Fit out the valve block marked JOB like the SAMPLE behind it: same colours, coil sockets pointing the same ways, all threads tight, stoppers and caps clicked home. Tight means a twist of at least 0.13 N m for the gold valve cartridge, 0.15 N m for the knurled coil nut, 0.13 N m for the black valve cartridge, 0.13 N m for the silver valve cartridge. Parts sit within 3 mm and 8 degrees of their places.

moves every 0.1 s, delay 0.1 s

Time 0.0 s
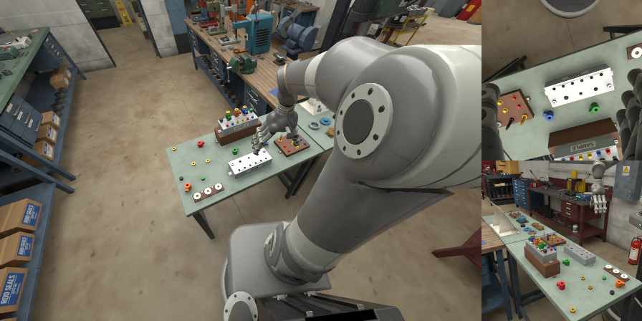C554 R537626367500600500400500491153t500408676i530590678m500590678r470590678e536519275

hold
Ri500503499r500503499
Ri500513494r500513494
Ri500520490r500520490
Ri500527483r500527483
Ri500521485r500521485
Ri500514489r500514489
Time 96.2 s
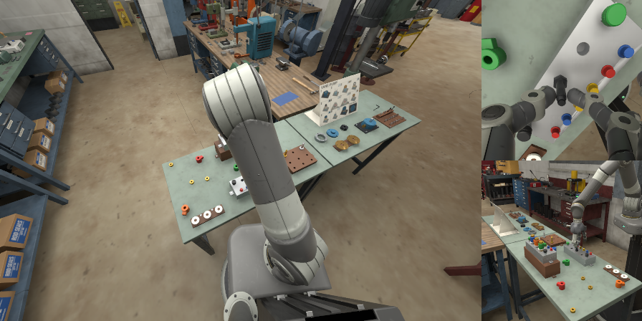C554 R516686371504600498590496457014t500480675i530602673m500517678r470600673e499539312

R500499500500447500500t500499500i500512492r500512493
R500500499500447500500i500515490m500502500r500516489
R500500499500447500500i500515489r500514490
R500500500499447500500t500499500i500510492r500511492
R501499500499447500500i500506495r500507495
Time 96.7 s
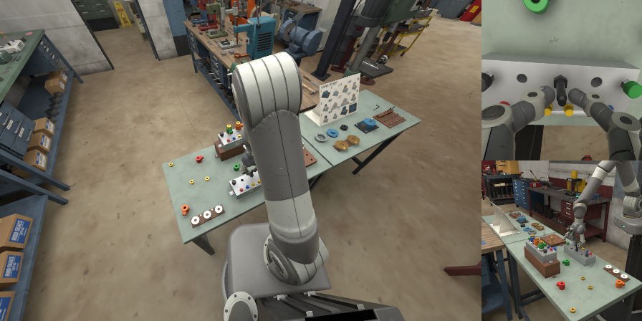C554 R515686371504600503582495556016t500479676i530618663m500519678r470617663e511535313

R501500500500447501500i500503497
R501500499500446501500i500502498r500501499
R501500500500446500500
R500500500500447500500
R500500500499447500500i500505496r500502498
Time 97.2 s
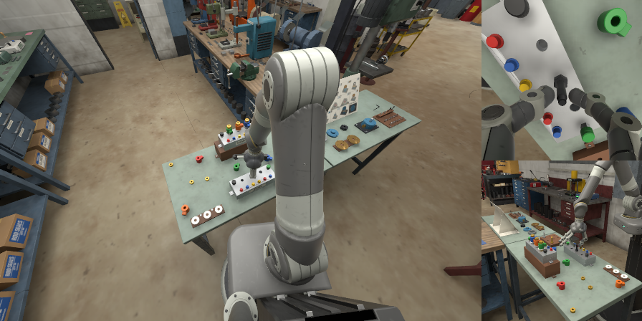C554 R515686371500600505492495600017t500479676i530622660m500519678r470623659e524534315

R501499500499447500500
R501500501500447500500i500502498
R500500501500447501500r500503497
R500500500500447501500
R501500500500447500500
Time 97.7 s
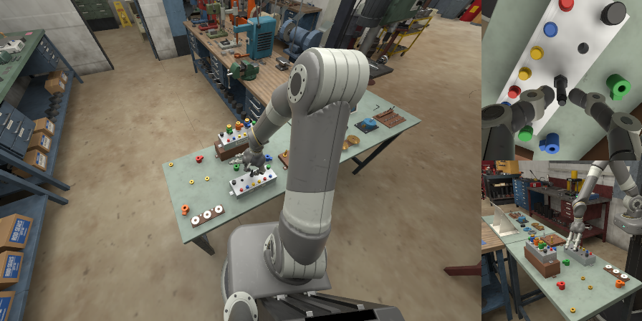C554 R515686371496600502410496544017t500479676i530625657m500519678r470623659e537535318

R500500500500446500500
R500500500500447500500
R500500501500447500500
R500501500500447500500
R500500500500449500500
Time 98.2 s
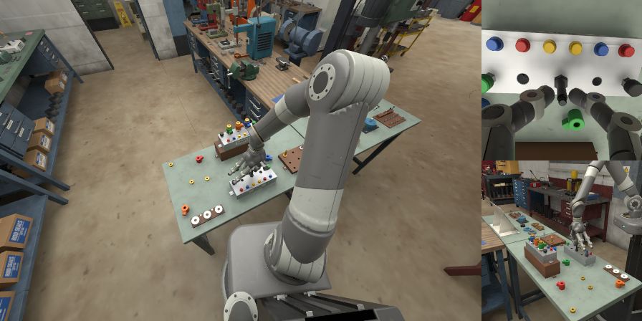C554 R516686371496600498417496445017t500479676i530625657m500519678r470622659e547538321

R500500500500458500500
R500500501500470500500
R499500500500485500500
R499500500
R500500500500500500500
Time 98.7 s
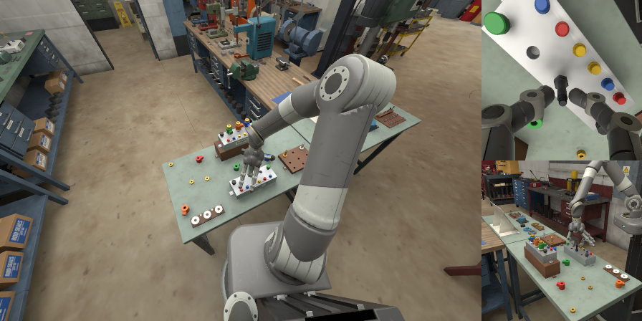C554 R515686371498600496470496405017t500479676i530625657m500519678r470622659e553540323

hold
Rt500504500m500497500r500502498
Rt500505500m500496500
R500500499500502500500
R501500499500504500500t500505500m500496500r500503497
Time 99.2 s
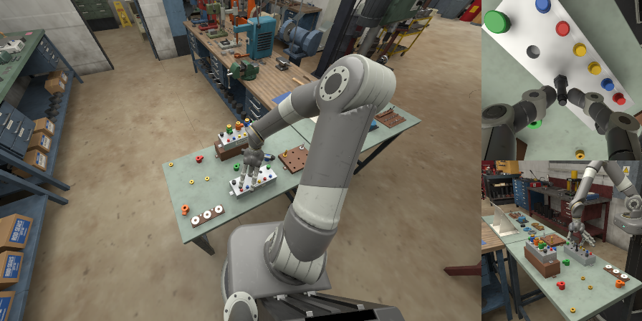C554 R515686371498600496470496405012t500482676i530625657m500517678r470621660e553540323

R501500500500507500500t500501500m500499500
R500500500500517500500t500511495i500496503m500484493r500501499
R500500500500529500500t500521489i500493506m500468483r500498501
R500500499500541500500t500528484i500492506m500459474r500495504
R500499499500550500500t500527485i500492506m500460475r500493505
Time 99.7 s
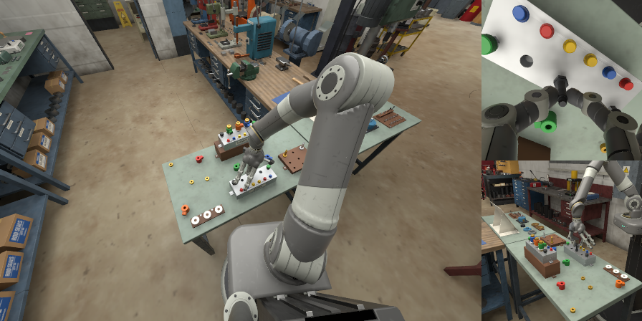C554 R516686371497600497438496421007t500485675i530620661m500514677r470617664e551539322

R500499500500553500500i500492506m500460476r500495504
R500499500500554500500i500492505r500497502
R500499500500554500500i500492505
R500499500500554500500i500492505r500500499
R499499500500554500500i500492505r500501499
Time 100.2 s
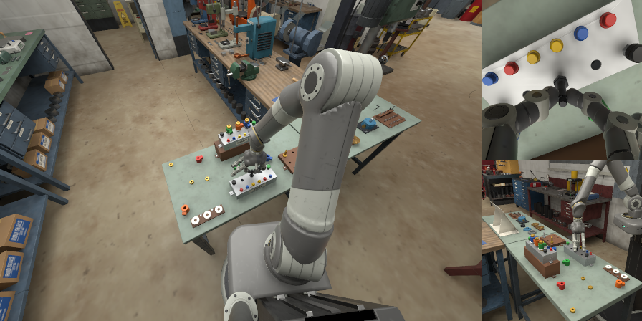C554 R516686371496600501401495513006t500485675i530608669m500514677r470606671e542536320

R500499500500554500500i500492505
R500499500500554500500i500492504
R500499500500554500500
R500499501500554500500
R500499501500554500500i500497501
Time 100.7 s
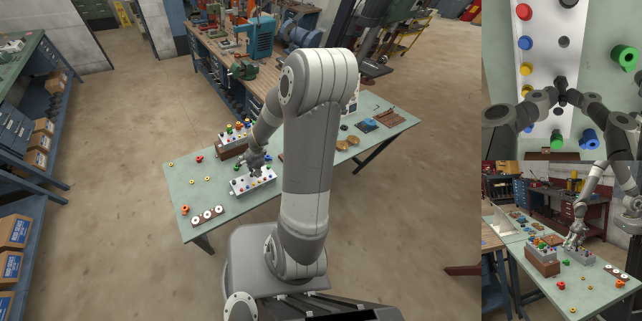C554 R516686371498600504462495592006t500485675i530597675m500514677r470603673e530534317

R500499501500554500500
R500499501500554500500
R500499501500554499500
R500499501500553499500
R501499501500554500500
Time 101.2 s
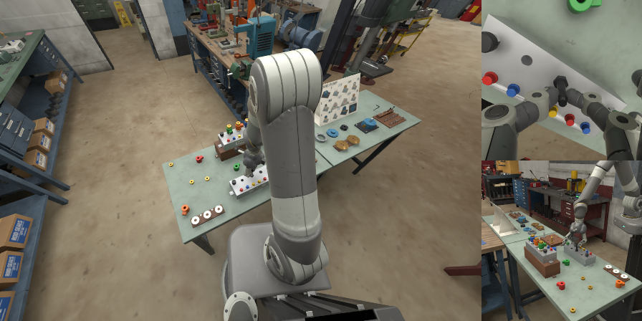C554 R515686371503600504561495579006t500485675i530594676m500514677r470603673e517534314

R501499501500554500500
R501499500500554500500
R501499500500554500500
R501499500500554500500
R501499500500554500500
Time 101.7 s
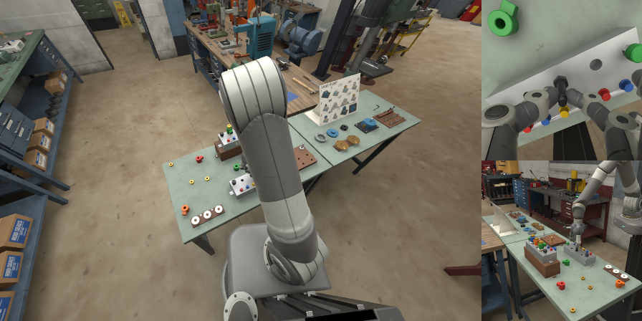C554 R515686371504600500599496487006t500485675i530594676m500514677r470603673e505538313

R501499500500554500500
R501499500500554500500
R501499500500554500500
R501499500500554500500
R501499499500553500500
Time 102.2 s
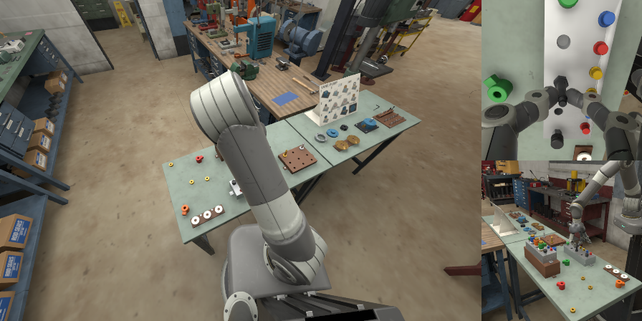C554 R515687371501600496537496407006t500485675i530594676m500514677r470603673e492543312

R501499499500551500500
R500499499500542500500
R500499499500530500500
R500499500500516500500
hold
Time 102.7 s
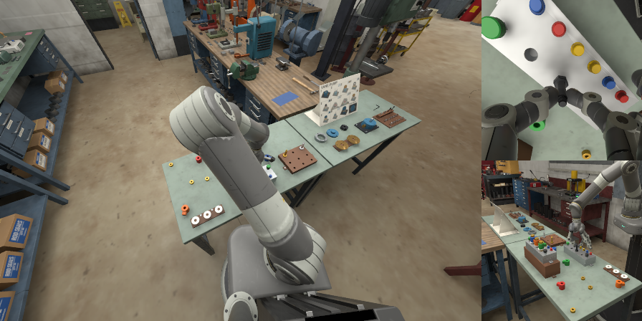C554 R516687371498600496461496408006t500485675i530594676m500514677r470603673e482549311

hold
Rt500521490m500468483r500504498
R500499500500498500500t500507497m500488495r500501499
R500499500500495500500t500499500m500501500r500499500
R500499500500490500500t500498500m500502500r500499501
R500499500500480500500t500498500m500502500
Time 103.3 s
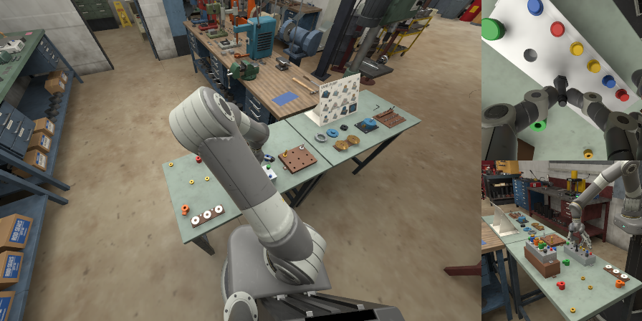C554 R516686371498600496463495407008t500484675i530594676m500515677r470603673e482549311

R500500499500468500500
R500500499500456500500t500499500i500504498r500502499
R500500500500448500500
R500500500500445500500e524486502
R500500499500444500500
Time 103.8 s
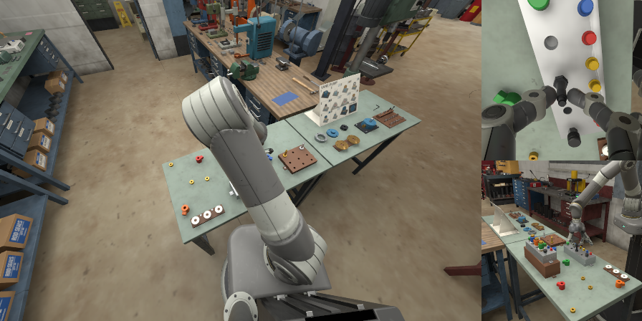C554 R515686371501600496531496405013t500481675i530597675m500517677r470605672e490544312

R500499499500444500500
R500499500500444500500
R500500500500444500500
R500500499500444500500
R500499499500445500500
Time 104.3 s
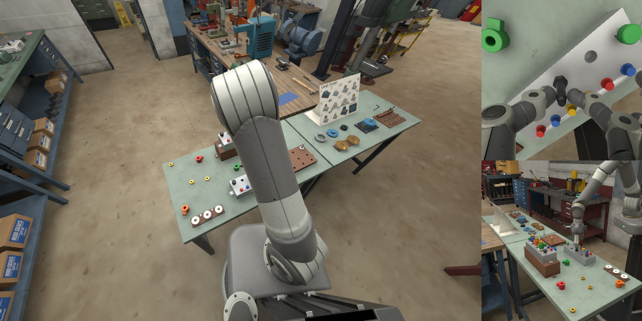C554 R516686371505600499599495483013t500481675i530598674m500517677r470606672e503538313

R500499499500445500500t500500499
R501500500500444500500
R501500500499444500500i500504499r500502498
R501500500499445500500
R500500500500445501500i500502499
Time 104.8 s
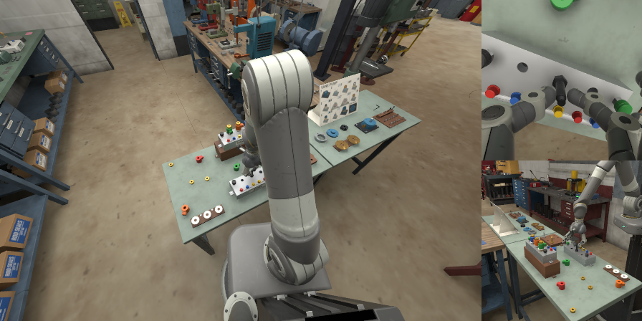C554 R516686371503600504560495580013t500481675i530599674m500517677r470606672e515535314

R500499500500444501500
R501499500500444500500t500500501
R501500500500444500500r500506496
R500500500499445500500
R501500500499445500500t500499500i500510494m500501500r500507496
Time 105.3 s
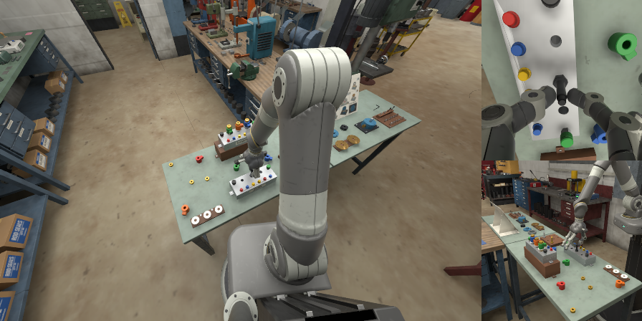C554 R516686371498600504458495591013t500480675i530601673m500517677r470602674e529534316

R501500500500444500500i500515491m500502500r500512492
R500500500500444500500t500498500i500515490r500517487
R500500500500444500500i500513490m500501501r500512491
R500501501499444500500i500509493
R500500501499445500500i500506495r500506495
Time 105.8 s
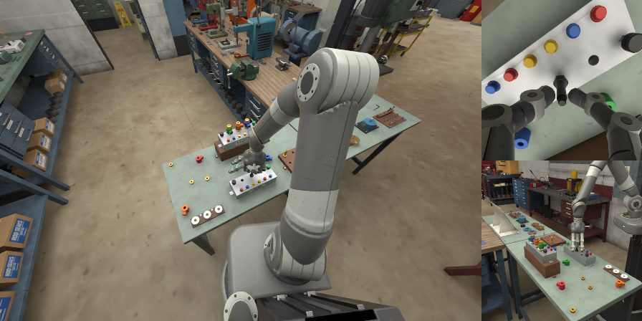C554 R516686371496600501400496505017t500479675i530618662m500519678r470614666e541536319

R500500501500445500500
R500500500500446500500i500501499r500505496
R500500500500457500500i500501499r500505496
R500500500500470500500r500505496
R500500500500484500500r500505495
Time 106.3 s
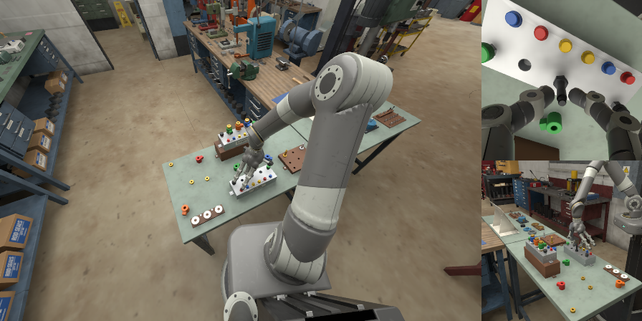C554 R516686371498600497442496419017t500479675i530624657m500519678r470619662e551539323

Rr500504496
Rr500504496
Rr500503497
Rt500503501m500495500r500505496
Rt500504501
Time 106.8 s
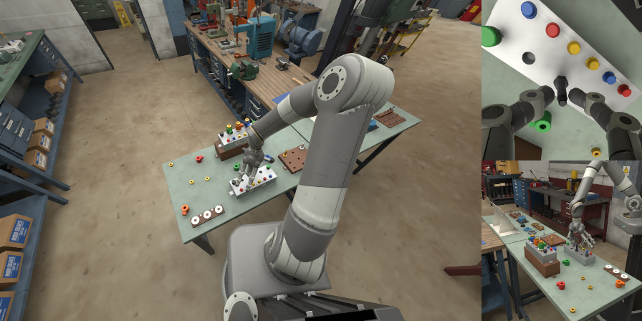C554 R516686371498600496454496411017t500479675i530624657m500519678r470620661e552540323

R500500500500502500500t500504500m500494500
R500500500500504500500t500506500m500499500
R500500500500507500500t500503499
R500500500500517500500t500511495i500497503m500482492r500500499
R500500500500529500500t500520490i500493506m500465482r500496503
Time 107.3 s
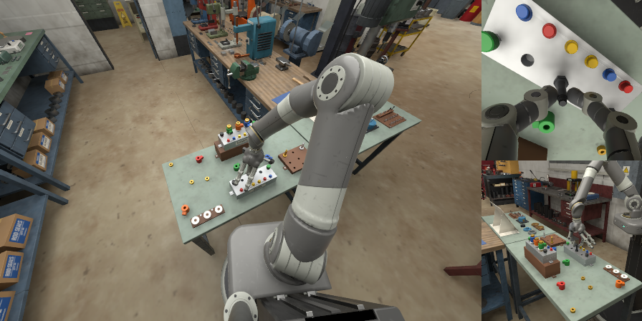C554 R516686371498600496446496416010t500483676i530624657m500516679r470623659e551540323

R500500499500541500500t500528485i500493506m500455472r500493506
R500500500500551500500i500492506r500493505
R500499500500555500500i500492506r500495504
R500499500500555500500i500492506r500495503
R500499500500555500500i500492505r500494504
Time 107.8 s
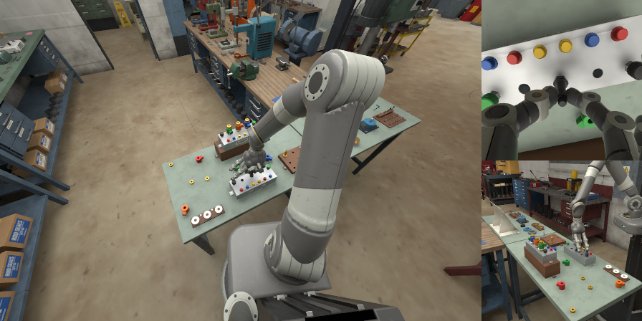C554 R516687371496600499401496490006t500485675i530613666m500514678r470612667e544537321

R500499500500555500500i500492505
R500499500500555500500i500492505r500494504
R500499500500555500500i500492505
R500499500500555499500
R500499500500555499500i500497501r500499500
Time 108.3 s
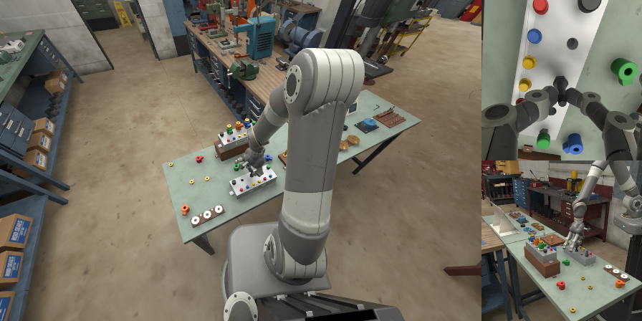C554 R516687371497600503443496582006t500485675i530601674m500514678r470604673e533534318

R500499500500555500500
R500499500500555500500i500499500
R500499500500555499500i500497501r500497501
R500499500500555499500
R500499500500555500500i500496501r500495502
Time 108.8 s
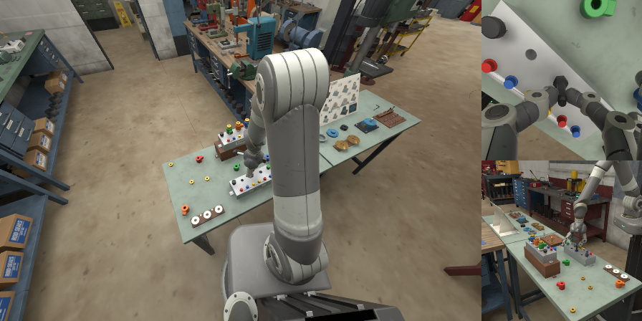C554 R515687371502600504545496589006t500485675i530597675m500513678r470601674e520534315

R501499500500555500500i500498501r500495502
R501499500500555500500
R501499500500555499500
R501499500500555499500
R501499500500555500500
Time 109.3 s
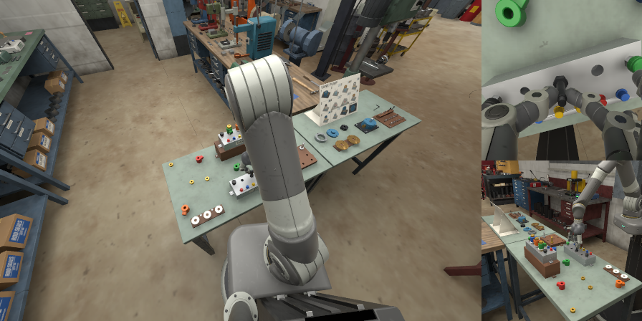C554 R515687371504600500600496503006t500484675i530595676m500513678r470596676e507537314

R501500500500555500500
R501499500500555500500
R501499500500555500500
R501500500500554500500
R501499500500548500500
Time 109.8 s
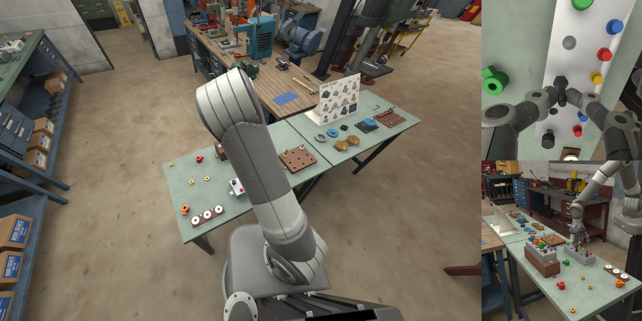C554 R516687371502600496550496414006t500485675i530595676m500513678r470596676e495542313

R500499500500542500500
R500499500500537500500
R500499500500532499500
R500499500500528500500
R500499500500523500500
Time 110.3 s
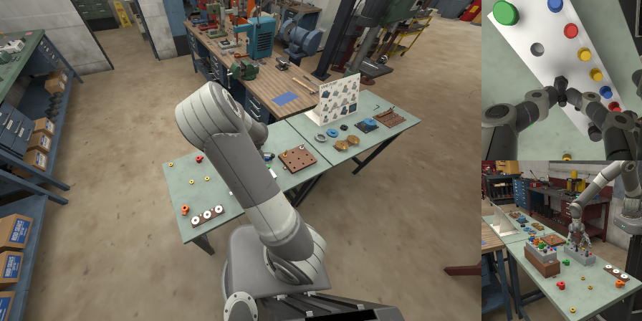C554 R516687371499600496479496402006t500485675i530595676m500513678r470596676e485547312

R499500500500513500500
hold
hold
R498499500t500521490m500466481
R498497500t500507497m500488495
R498493500t500499500m500501500
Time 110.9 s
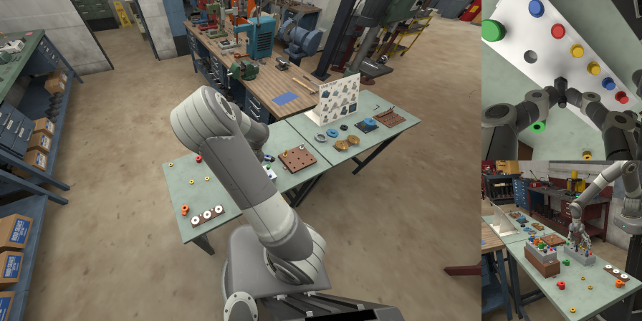C554 R516687371499600496463495407006t500485675i530595676m500513678r470596676e482549311

R499486501500499500500t500498500m500502500
R504477504500492500500t500497500m500502500
R511473508500483500500t500496499m500503499
R521480515500469500500t500495500i500515492m500506499r500514493
R529490522500456500500t500496501i500520489m500505500r500520489
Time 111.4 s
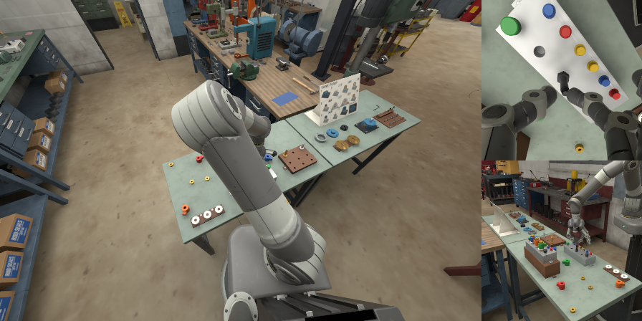C554 R518678373499600496475496403013t500481675i530595676m500517678r470596676e487544308

R532497525499451500500t500497501i500519488r500519488
R533499525500450500500i500515489r500513490
R532500524500450500500t500498500i500511491r500510492
R532500524500450500500r500507494
R532500524501450501500i500504497r500504496
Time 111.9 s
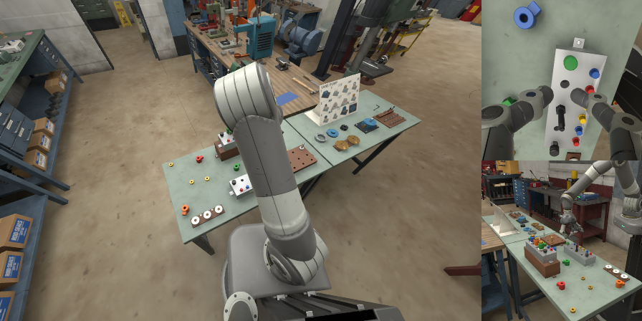C554 R535675386503600496562495422022t500477676i530620660m500522678r470620661e504542319

R533500524501451501500r500502498
R533499523501451500500
R532500523500450500500
R531501524500451500500
R531501523501453500500
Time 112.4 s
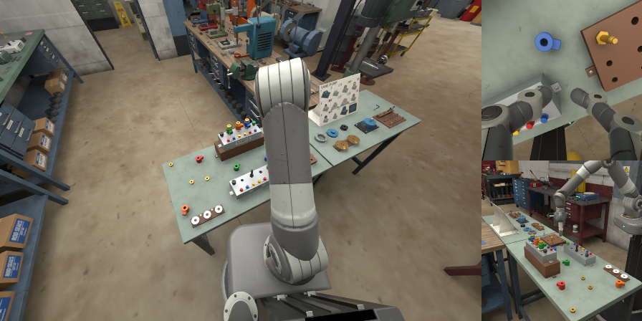C554 R553675399504600499600496507023t500476676i530625657m500522678r470624657e522543328

R531504522501453500500
R531508522501454500500
R527519519500461500500
R520531514500470500500
R510534508501483500500
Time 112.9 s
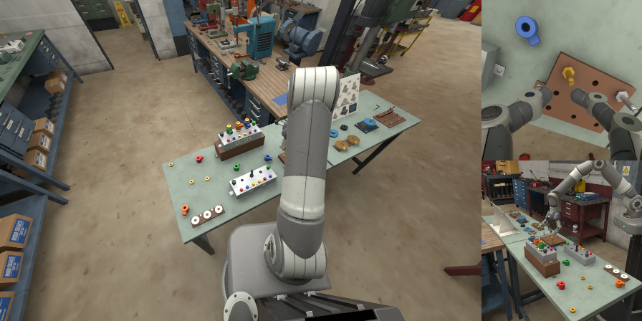C554 R570680411503600503559496580023t500476676i530624657m500522678r470624657e541550336

R503530503501494500500
R500520500
R499512499
hold
hold
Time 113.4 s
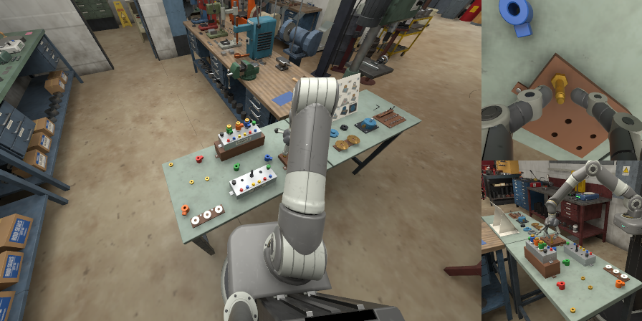C554 R573693414502600503546496589023t500476676i530624657m500522678r470624657e546558342

hold
hold
Rt500505500m500495500
hold
Rt500505500m500494500
Rt500505500m500494500
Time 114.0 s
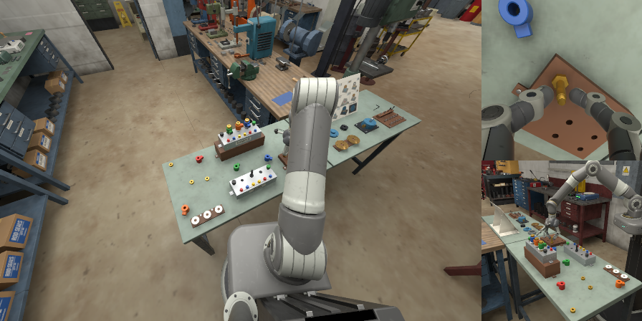C554 R572694413502600504546496589017t500479676i530624657m500518678r470624657e546558342

R500501500500499500500t500505500m500494500
Rt500501500m500499500
Rt500504498i500499501m500493497r500498502
R500499500t500508496i500495504m500486493r500494505
R500495500t500511495i500491507m500482491r500493506
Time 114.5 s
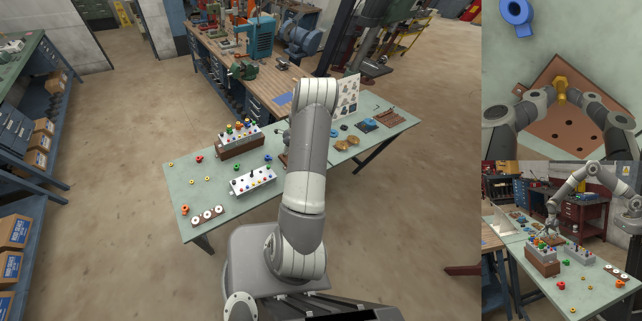C554 R572694414502600504545496589010t500482676i530624657m500515679r470624657e546558342

R500487500i500492506m500483492r500492506
R499472499500498500500t500511496i500492506m500483493r500492506
R497459498500495500500i500492505r500492506
R490450493500484500500i500492505r500492505
R481449487500470500500i500492505r500492505
